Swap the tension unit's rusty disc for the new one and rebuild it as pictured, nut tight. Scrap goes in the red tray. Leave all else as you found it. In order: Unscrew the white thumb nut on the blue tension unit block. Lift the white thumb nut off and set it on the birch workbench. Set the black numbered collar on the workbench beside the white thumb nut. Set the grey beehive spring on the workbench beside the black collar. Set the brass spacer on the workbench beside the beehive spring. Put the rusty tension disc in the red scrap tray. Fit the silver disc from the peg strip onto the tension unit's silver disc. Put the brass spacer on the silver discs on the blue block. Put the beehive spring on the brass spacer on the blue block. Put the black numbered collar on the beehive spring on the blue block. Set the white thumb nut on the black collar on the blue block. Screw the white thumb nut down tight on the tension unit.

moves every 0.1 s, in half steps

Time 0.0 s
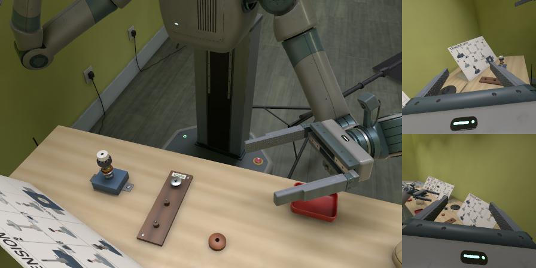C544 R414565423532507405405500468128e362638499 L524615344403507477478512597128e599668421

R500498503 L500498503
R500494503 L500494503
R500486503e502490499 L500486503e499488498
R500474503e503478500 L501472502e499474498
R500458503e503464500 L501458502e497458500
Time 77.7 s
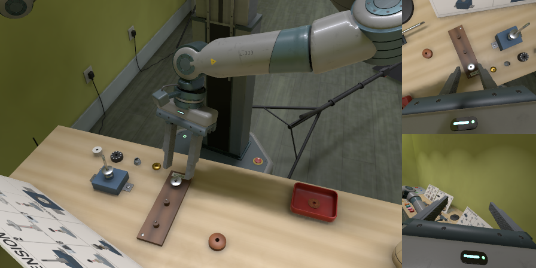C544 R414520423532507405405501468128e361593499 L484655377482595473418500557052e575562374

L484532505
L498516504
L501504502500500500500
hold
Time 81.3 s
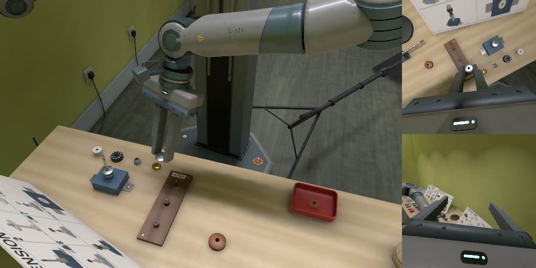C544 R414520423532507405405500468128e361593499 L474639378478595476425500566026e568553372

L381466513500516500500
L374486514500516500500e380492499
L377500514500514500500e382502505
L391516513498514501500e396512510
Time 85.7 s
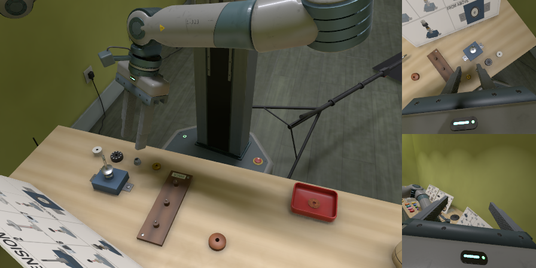C544 R414520423532507405405500468128e361593499 L461640389476594478432500574047e553555372

L558600526
L535606516500496500500
L519596508500496500500
L509568505
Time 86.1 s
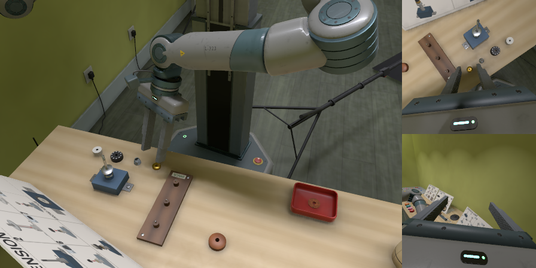C544 R414520423532507405405501468128e361593499 L468656392477595478431500572047e558567374

L504542502
L501518502
hold
L501500502
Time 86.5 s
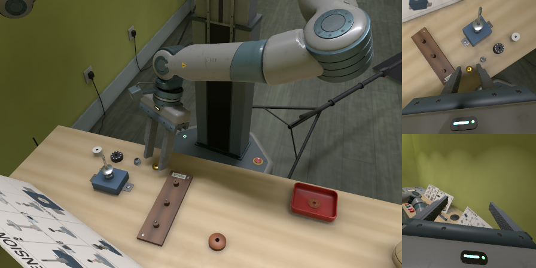C544 R414520423532507405405500468128e361593499 L468662393477595478430500571047e557570374

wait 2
L503506500
L501514502
L501520502
L501520502
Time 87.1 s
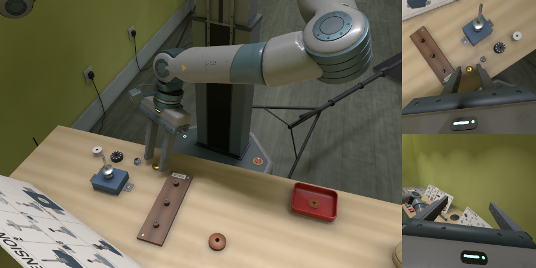C544 R414520423532507405405500468128e361593499 L468664392477595478430500571047e557572375

L501514502
hold
hold
hold
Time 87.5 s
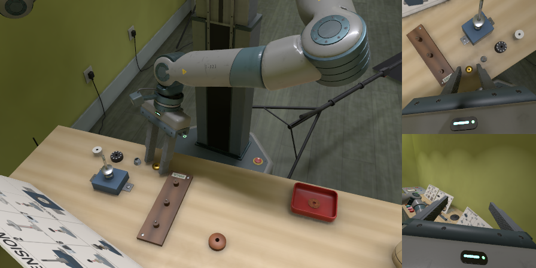C544 R414520423532507405405500468128e361593499 L468666393477595478430500571047e557573375

L501498502500500500464
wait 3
L503498500
hold
hold
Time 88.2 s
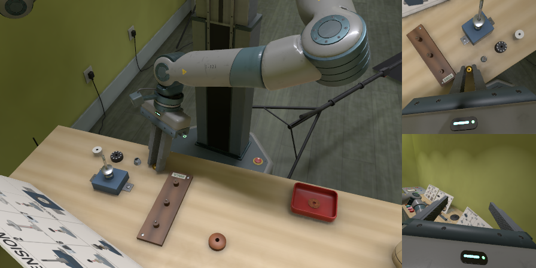C544 R414520423532507405405501468128e361593499 L469666392477595478430500571021e557573375

L501480502
L500458500500502500500
L497424500
L493398498500504500500
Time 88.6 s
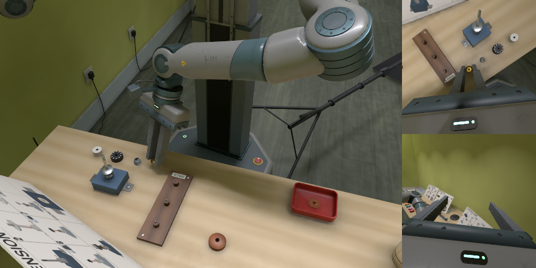C544 R414520423532507405405500468128e361593499 L468658392476595478431500572021e558569374

L485380494
L473376488500504500500
L451386480502504499500
L428406469499506498500
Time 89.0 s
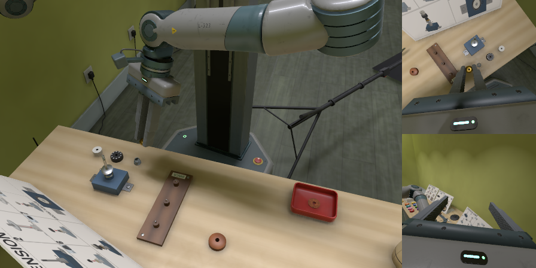C544 R414520423532507405405500468128e361593499 L463639390476595478432499574021e556556372

L405440459500506500500
L395472455
L401504457498504501500
L419524464498504501500
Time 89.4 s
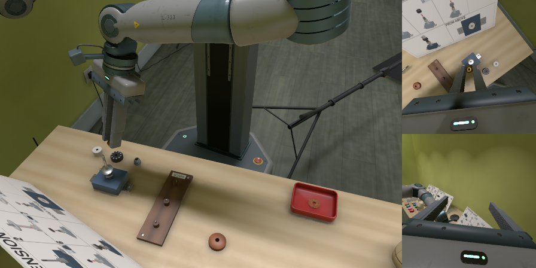C544 R414520423532507405405501468128e361593499 L446635382476595479434500576021e543551372

L450530478
L477526490
L498516497
hold
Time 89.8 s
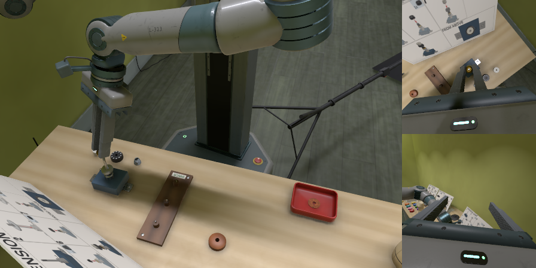C544 R414520423532507405405501468128e361592499 L441639380475595479435500576021e538554373

hold
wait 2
L501502502
L501504502
L501510502e496502501
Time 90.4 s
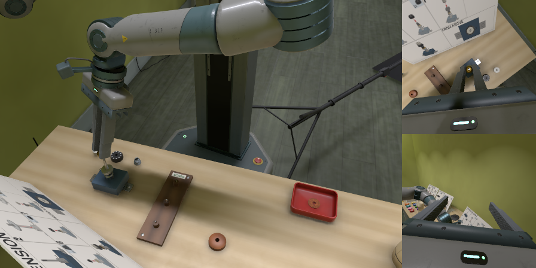C544 R414520423532507405405501468128e361593499 L441639380475595479435500576021e538555373

L501514502
L501524502
L501534502
L503544500
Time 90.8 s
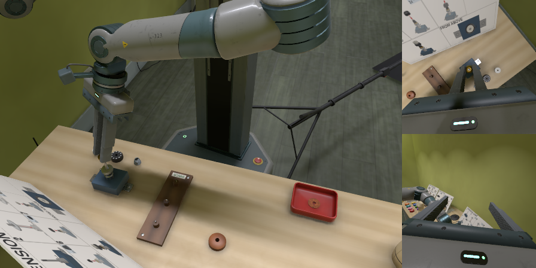C544 R414520423532507405405501468128e361593499 L441643380475595479435500576021e537556373

L503548500
L501542502
L501532502
L502518503
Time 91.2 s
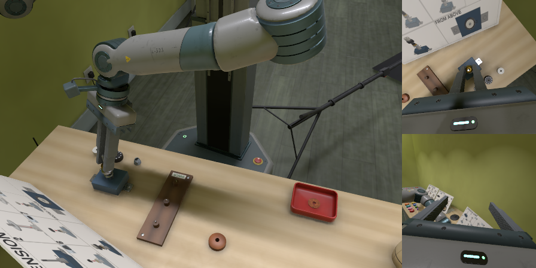C544 R414520423532507405405501468128e361593499 L441651380475595479435500576021e536561374

hold
hold
hold
L501500502500500500518
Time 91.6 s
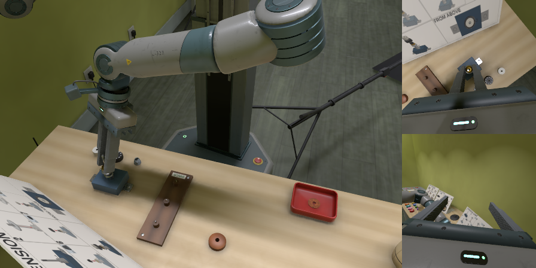C544 R414520423532507405405500468128e361593499 L441652380475595479435500576021e536562374

hold
hold
hold
L503496500
hold
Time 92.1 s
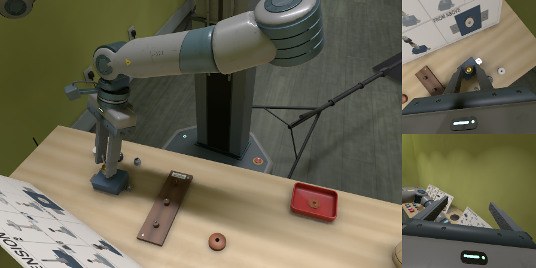C544 R414520423532507405405501468128e361593499 L441652380475595479435500576039e536562374

hold
L503498500
hold
hold
L504498499
hold
L503498500
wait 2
L501486502
